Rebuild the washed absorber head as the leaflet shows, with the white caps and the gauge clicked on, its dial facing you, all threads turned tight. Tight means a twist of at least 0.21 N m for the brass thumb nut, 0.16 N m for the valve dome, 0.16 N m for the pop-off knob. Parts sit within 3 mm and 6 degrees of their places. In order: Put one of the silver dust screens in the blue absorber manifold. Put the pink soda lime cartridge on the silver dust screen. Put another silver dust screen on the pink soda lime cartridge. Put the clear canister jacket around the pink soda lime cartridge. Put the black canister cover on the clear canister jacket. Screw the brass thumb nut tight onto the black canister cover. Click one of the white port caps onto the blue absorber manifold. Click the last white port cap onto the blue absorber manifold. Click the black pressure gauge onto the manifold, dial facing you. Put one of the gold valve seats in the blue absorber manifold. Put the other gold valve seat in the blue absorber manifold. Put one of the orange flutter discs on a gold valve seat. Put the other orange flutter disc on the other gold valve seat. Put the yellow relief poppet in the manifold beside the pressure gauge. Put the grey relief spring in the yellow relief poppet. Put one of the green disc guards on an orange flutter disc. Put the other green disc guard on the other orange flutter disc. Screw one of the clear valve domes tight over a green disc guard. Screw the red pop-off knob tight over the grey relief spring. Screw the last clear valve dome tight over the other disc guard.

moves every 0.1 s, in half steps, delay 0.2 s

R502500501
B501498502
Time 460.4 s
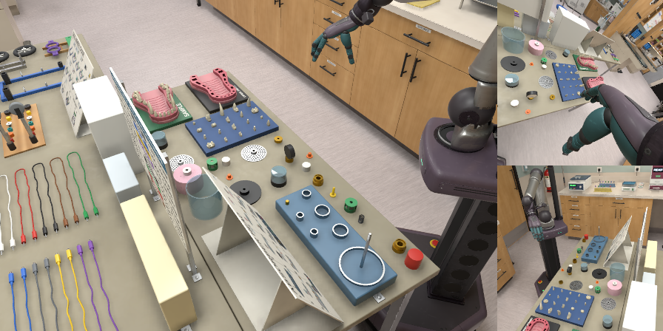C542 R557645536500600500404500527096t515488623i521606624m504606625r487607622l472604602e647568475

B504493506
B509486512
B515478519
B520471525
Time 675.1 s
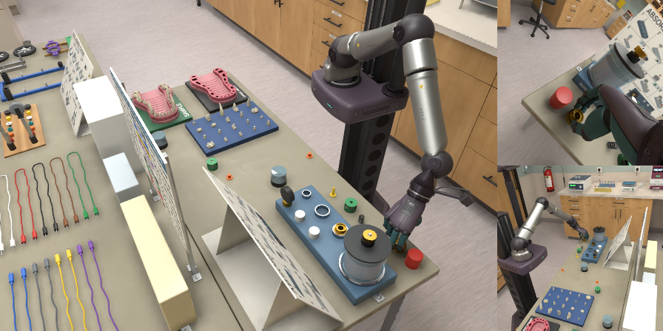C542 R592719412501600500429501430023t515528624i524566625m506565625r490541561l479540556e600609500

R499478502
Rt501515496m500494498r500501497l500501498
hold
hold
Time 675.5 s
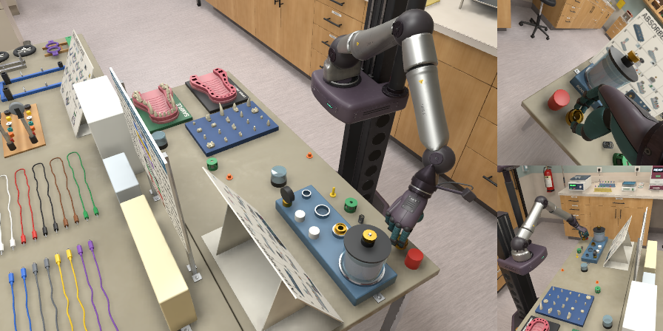C542 R592716412501600500429501430023t515527624i524565625m507565625r490541559l478540553e600607501

Rr500501498l500501498
hold
R496488505500502500500
R490470509500504500500
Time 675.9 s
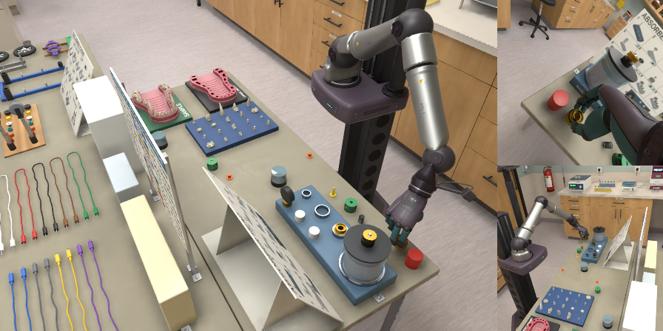C542 R592716412501600500429501430023t515527624i524565625m507565625r490542556l478542551e599607501

R469454518499508502500
R443446531499512502500
R413452545499516502500
R393460555500520500500
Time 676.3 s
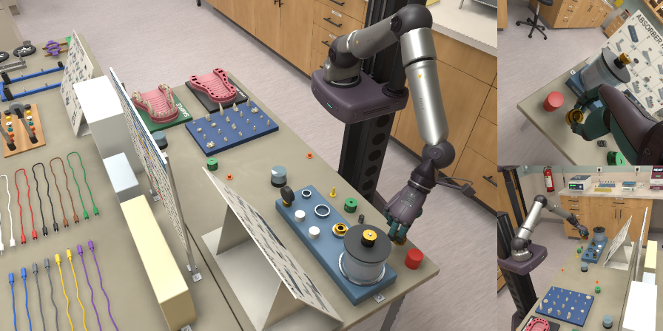C542 R589710414500600500426500433023t515527624i524565625m507565625r490542556l478542551e598602504

R382472561500522500500
R376478563499522502500
R376482565499522502500
R376484565499522502500
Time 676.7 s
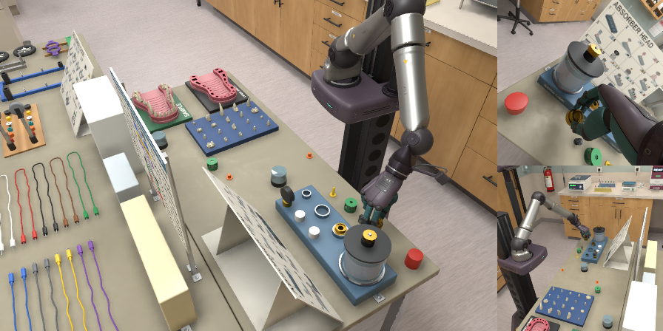C542 R571705423500600500419500441023t515527624i524565625m507565625r490542556l478542551e593595509

R378488564499522502500
R383494562499520502500
R402504552499516502500
R429518539500512500500
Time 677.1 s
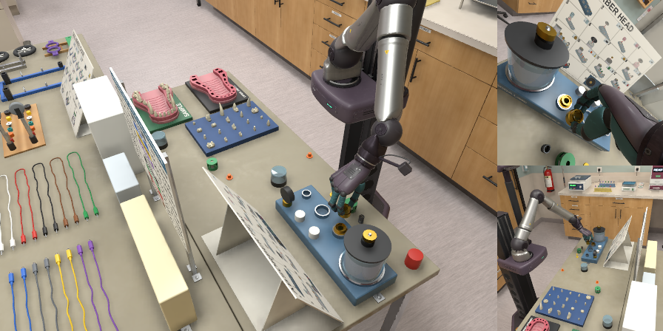C542 R549703434499600499412499453023t515527624i524565625m507565625r490542556l478542551e588590512

R461522523
R480518512502504501500
hold
hold
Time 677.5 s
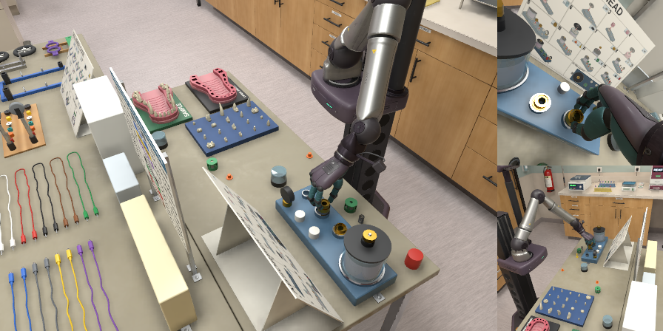C542 R542706438499600500410499456023t515527624i524565625m507565625r490542556l478542551e585591511

R501498503
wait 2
R501500503
R501502503
R501504503
R501506503498500499500
